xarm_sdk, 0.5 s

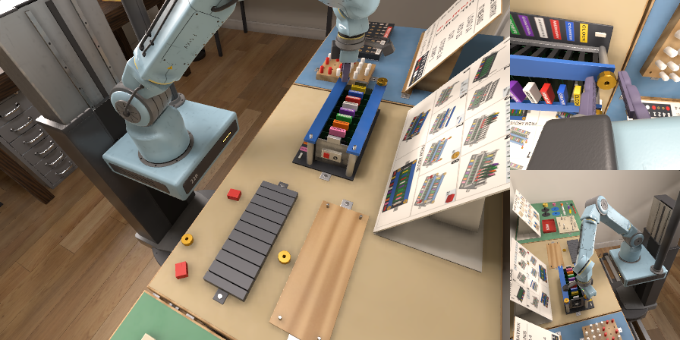R 483 328 111, 0 0 -100, -32 95 0, 31. Base. Camera 632 -383 567, -37 53 -76, 88 46 -11
arm.set_servo_cartesian([483.4, 327.6, 111.3, 179.8, 0.1, -161.4])
arm.set_gripper_position(362)
base.move(0.0, 0.0, 0.0)

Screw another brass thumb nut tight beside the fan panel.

arm.set_servo_cartesian([482.5, 329.5, 111.2, 179.8, 0.1, -161.7])
arm.set_gripper_position(11)
base.move(0.0, -0.1, 0.0)
